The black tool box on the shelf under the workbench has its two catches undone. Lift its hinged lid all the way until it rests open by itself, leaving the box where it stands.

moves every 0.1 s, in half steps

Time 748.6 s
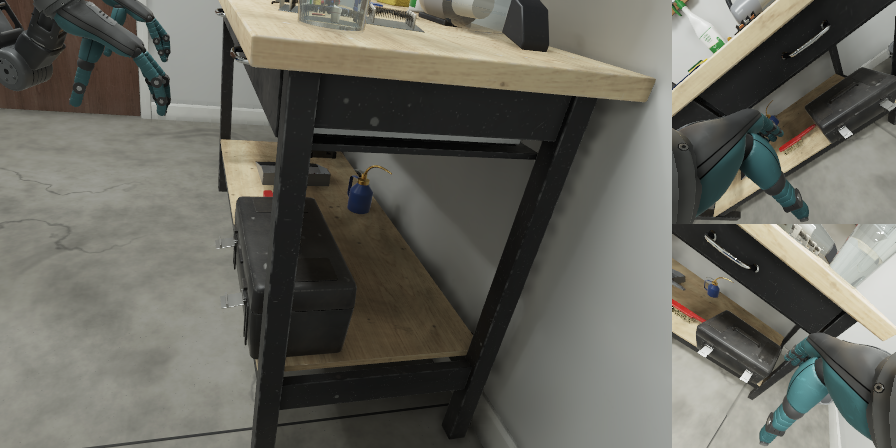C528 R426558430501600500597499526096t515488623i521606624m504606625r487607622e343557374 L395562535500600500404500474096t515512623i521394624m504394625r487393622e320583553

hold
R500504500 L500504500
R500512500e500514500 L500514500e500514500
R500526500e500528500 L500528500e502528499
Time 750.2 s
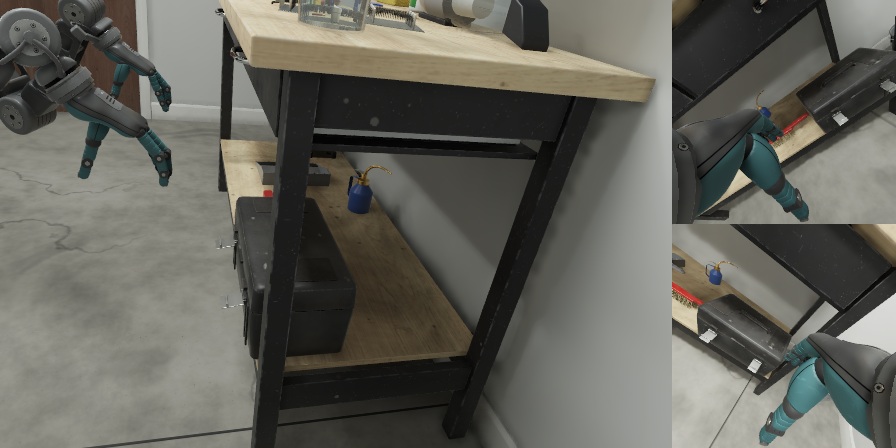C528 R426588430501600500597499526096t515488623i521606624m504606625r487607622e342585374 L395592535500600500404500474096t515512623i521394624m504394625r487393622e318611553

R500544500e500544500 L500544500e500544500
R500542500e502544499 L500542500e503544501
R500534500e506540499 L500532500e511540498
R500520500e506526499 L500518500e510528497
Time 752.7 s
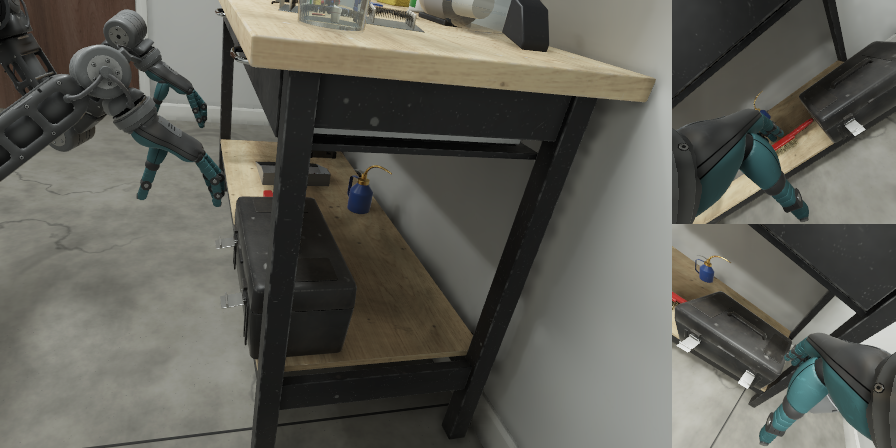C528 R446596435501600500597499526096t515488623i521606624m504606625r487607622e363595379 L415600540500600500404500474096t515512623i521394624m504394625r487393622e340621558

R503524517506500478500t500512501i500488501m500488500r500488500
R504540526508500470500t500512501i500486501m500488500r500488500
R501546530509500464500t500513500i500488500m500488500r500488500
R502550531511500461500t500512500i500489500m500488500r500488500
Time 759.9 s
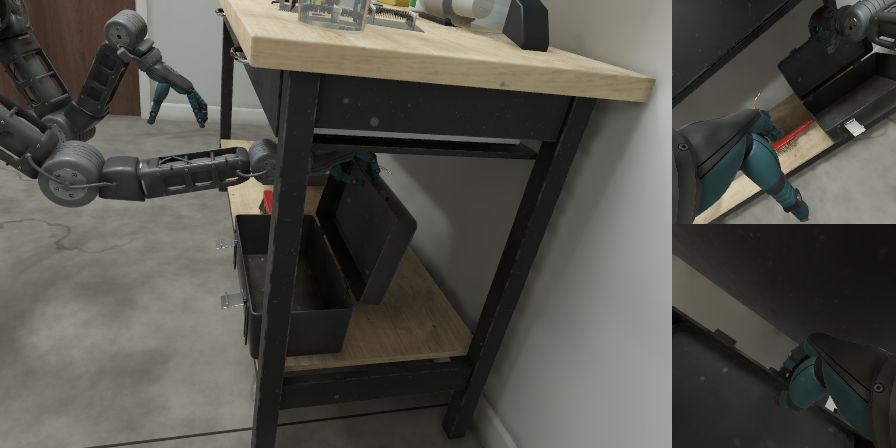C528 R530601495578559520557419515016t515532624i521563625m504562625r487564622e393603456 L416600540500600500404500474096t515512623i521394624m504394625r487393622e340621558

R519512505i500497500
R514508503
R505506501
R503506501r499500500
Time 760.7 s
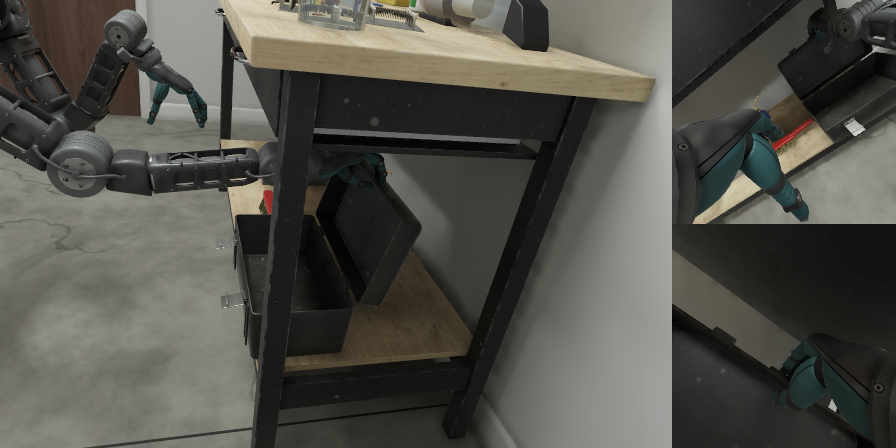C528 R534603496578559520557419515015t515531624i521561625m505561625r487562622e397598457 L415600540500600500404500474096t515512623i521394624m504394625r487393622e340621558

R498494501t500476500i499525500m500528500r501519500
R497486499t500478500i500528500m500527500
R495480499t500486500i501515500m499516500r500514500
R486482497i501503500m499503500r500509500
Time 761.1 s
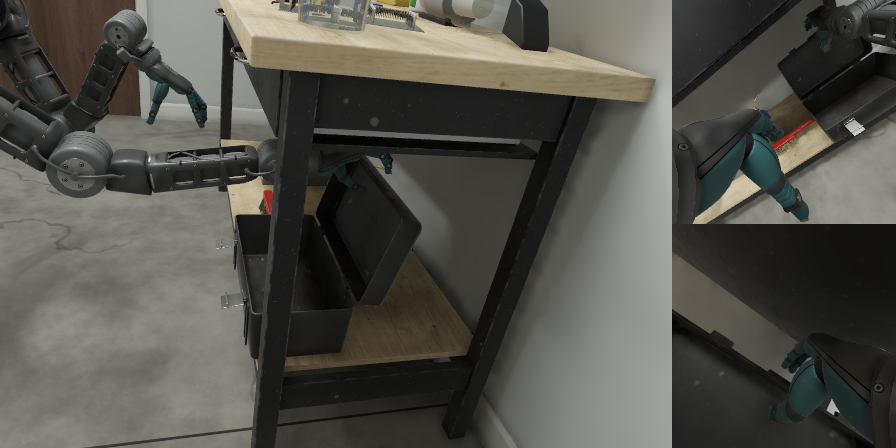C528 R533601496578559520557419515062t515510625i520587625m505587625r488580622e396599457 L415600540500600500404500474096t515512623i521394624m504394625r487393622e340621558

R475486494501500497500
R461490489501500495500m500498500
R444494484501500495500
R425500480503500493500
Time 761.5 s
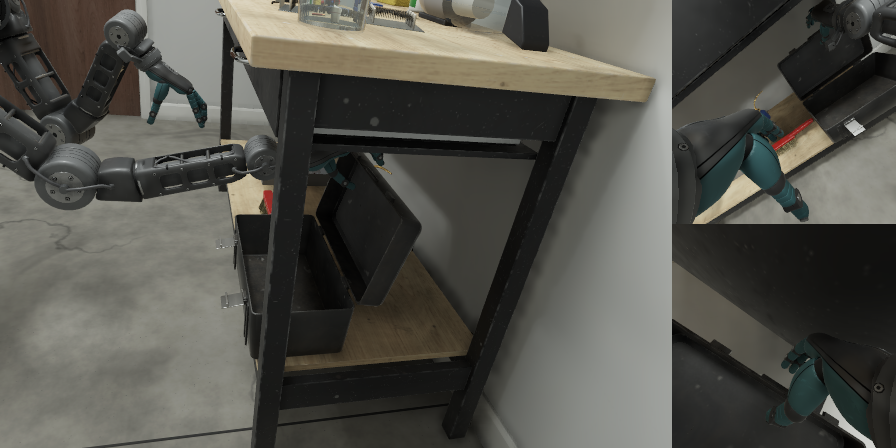C528 R526598494579557521555418515065t515507625i521587625m504587625r488587622e390606455 L415600540500600500404500474096t515512623i521394624m504394625r487393622e340621558

R408508475502500492500
R396516474503500489500
R390518472503500489500
R388522472503500489500
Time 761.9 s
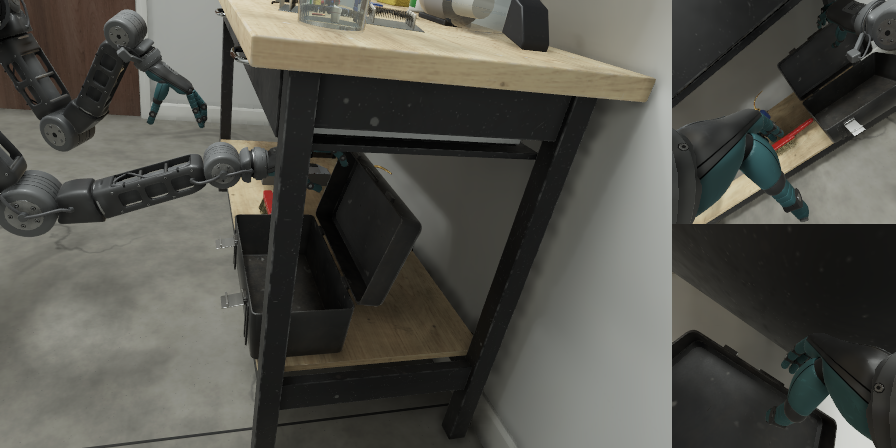C528 R506600489583552522550414513065t515507625i521587625m504587625r488587622e371620451 L415600540500600500404500474096t515512623i521394624m504394625r487393622e340621558

R388520469503500489500
R388522469503500489500
R388520469503500489500
R388522472503500489500
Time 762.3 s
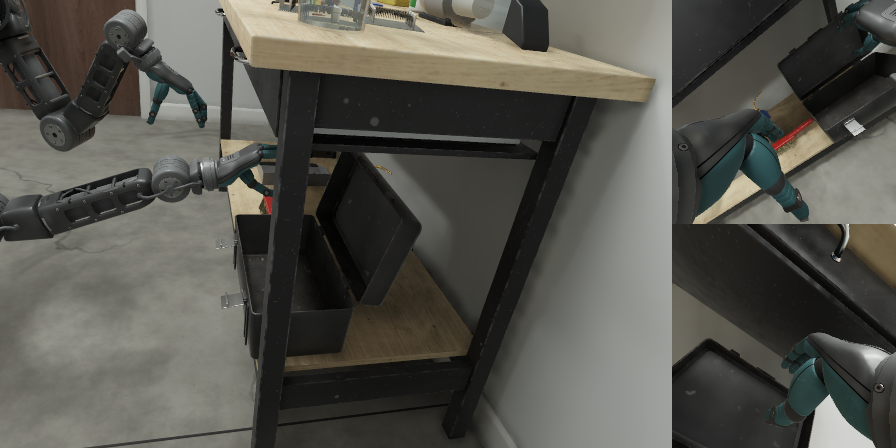C528 R483604483586545522543411511065t515507625i521587625m504587625r488587622e349629445 L415600540500600500404500474096t515512623i521394624m504394625r487393622e340621558

R388522472503500489500
R401520475502500492500
R425514480502500492500
R457508486
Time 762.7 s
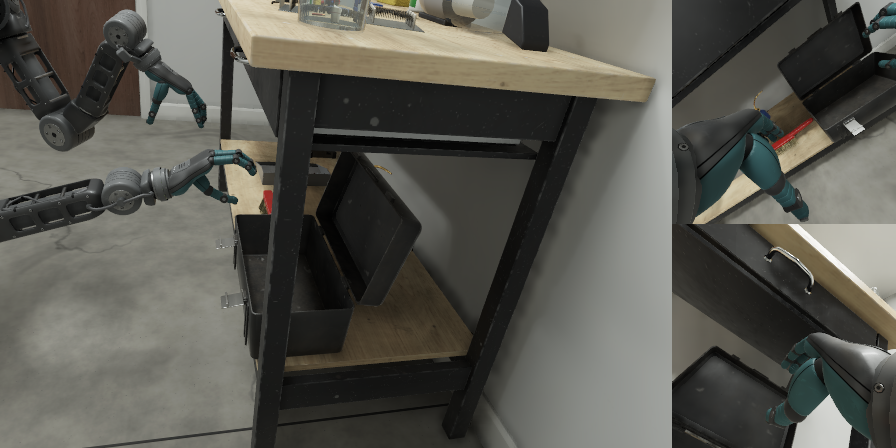C528 R463607478589539523538408510065t515507625i521587625m504587625r488587622e328630439 L415600540500600500404500474096t515512623i521394624m504394625r487393622e340621558

R484504496
hold
hold
R500500500
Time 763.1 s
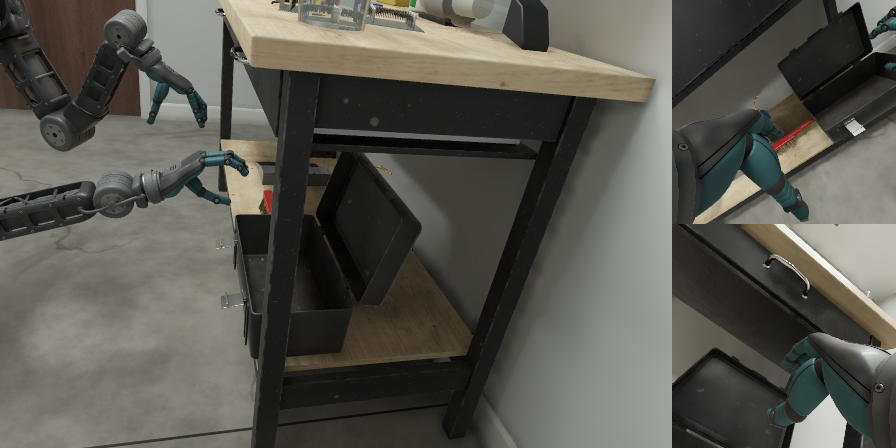C528 R461607477590538523537408509065t515507625i521587625m504587625r488587622e325630438 L415600540500600500404500474096t515512623i521394624m504394625r487393622e340621558

hold
hold
hold
hold
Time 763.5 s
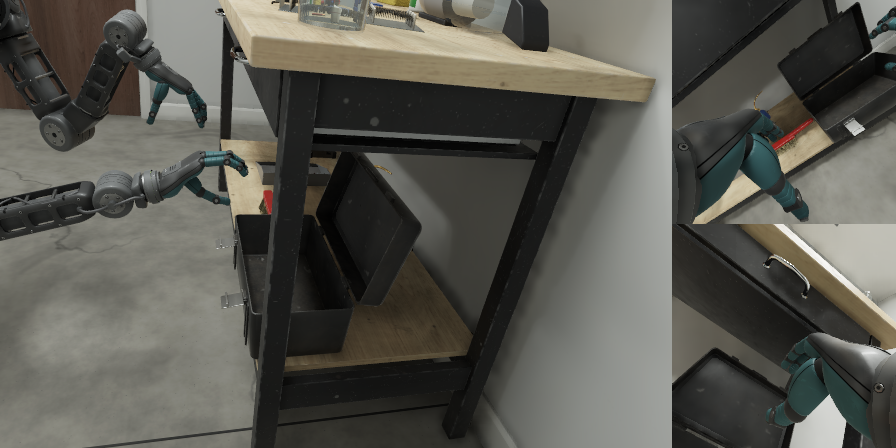C528 R461607477590538523537408509065t515507625i521587625m504587625r488587622e325630438 L415600540500600500404500474096t515512623i521394624m504394625r487393622e340621558

hold
hold
hold
hold
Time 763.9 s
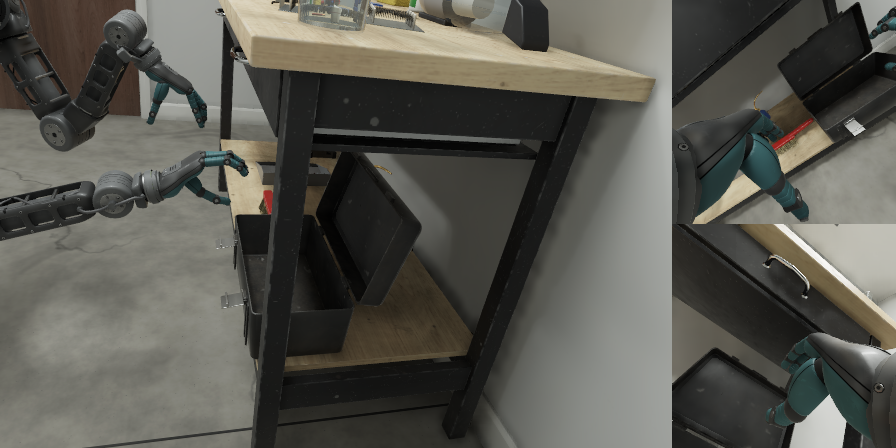C528 R461607477590538523537408509065t515507625i521587625m504587625r488587622e325630438 L415600540500600500404500474096t515512623i521394624m504394625r487393622e340621558

hold
hold
hold
hold
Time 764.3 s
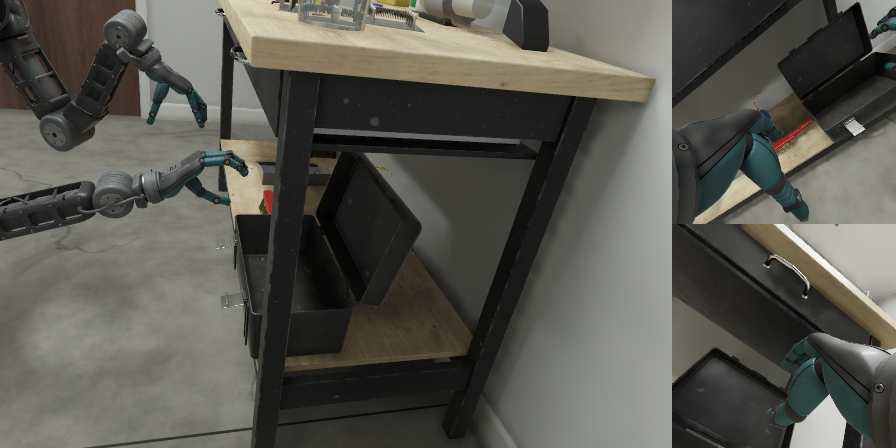C528 R461607477590538523537408509065t515507625i521587625m504587625r488587622e325630438 L415600540500600500404500474096t515512623i521394624m504394625r487393622e340621558

done
